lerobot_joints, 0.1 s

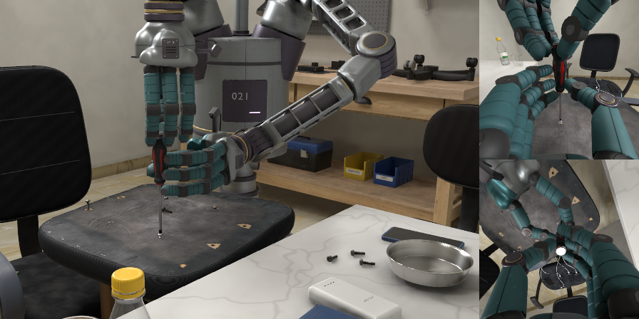R joints 6 55 6 72 -31 56 4, 833 -233 209, 0 0 -100, 98 20 0, 19, tips 0 -21 231, 37 8 232, 0 27 234, -37 20 234. L joints 32 104 41 88 119 44 -136, 827 -236 116, 75 -66 -1, -66 -75 0, 18, tips 0 26 232, 37 -26 234, 0 -20 235, -37 -14 234. Torso joints 175. Camera 2074 -178 461, -97 8 -25, 8 100 1
{"right_j1.pos": 5.7, "right_j2.pos": 55.0, "right_j3.pos": 5.9, "right_j4.pos": 71.9, "right_j5.pos": -30.7, "right_j6.pos": 55.9, "right_j7.pos": 4.1, "right_grip.pos": 10, "right_thumb_x.pos": 0.0, "right_thumb_y.pos": -21.2, "right_thumb_z.pos": 230.7, "right_index_x.pos": 36.8, "right_index_y.pos": 7.6, "right_index_z.pos": 231.9, "right_middle_x.pos": 0.0, "right_middle_y.pos": 26.6, "right_middle_z.pos": 234.4, "right_ring_x.pos": -36.8, "right_ring_y.pos": 19.9, "right_ring_z.pos": 233.9, "left_j1.pos": 31.8, "left_j2.pos": 103.7, "left_j3.pos": 40.6, "left_j4.pos": 88.3, "left_j5.pos": 118.8, "left_j6.pos": 43.5, "left_j7.pos": -135.8, "left_grip.pos": 9, "left_thumb_x.pos": 0.0, "left_thumb_y.pos": 25.8, "left_thumb_z.pos": 231.6, "left_index_x.pos": 36.8, "left_index_y.pos": -26.2, "left_index_z.pos": 234.0, "left_middle_x.pos": 0.0, "left_middle_y.pos": -20.2, "left_middle_z.pos": 234.6, "left_ring_x.pos": -36.8, "left_ring_y.pos": -14.0, "left_ring_z.pos": 234.0, "t1.pos": 175.2}

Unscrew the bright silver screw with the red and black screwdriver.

{"right_j1.pos": 8.9, "right_j2.pos": 54.8, "right_j3.pos": 11.0, "right_j4.pos": 73.0, "right_j5.pos": -35.3, "right_j6.pos": 56.8, "right_j7.pos": -19.4, "right_grip.pos": 2, "right_thumb_x.pos": 0.0, "right_thumb_y.pos": -13.9, "right_thumb_z.pos": 227.9, "right_index_x.pos": 36.9, "right_index_y.pos": 8.1, "right_index_z.pos": 232.4, "right_middle_x.pos": 0.0, "right_middle_y.pos": 19.4, "right_middle_z.pos": 232.2, "right_ring_x.pos": -36.9, "right_ring_y.pos": 14.1, "right_ring_z.pos": 232.2, "left_j1.pos": 31.6, "left_j2.pos": 103.6, "left_j3.pos": 40.6, "left_j4.pos": 88.1, "left_j5.pos": 118.8, "left_j6.pos": 43.2, "left_j7.pos": -135.7, "left_grip.pos": 2, "left_thumb_x.pos": 0.0, "left_thumb_y.pos": 21.5, "left_thumb_z.pos": 230.3, "left_index_x.pos": 36.9, "left_index_y.pos": -24.1, "left_index_z.pos": 233.3, "left_middle_x.pos": 0.0, "left_middle_y.pos": -17.1, "left_middle_z.pos": 233.3, "left_ring_x.pos": -36.9, "left_ring_y.pos": -12.3, "left_ring_z.pos": 233.8, "t1.pos": 175.2}
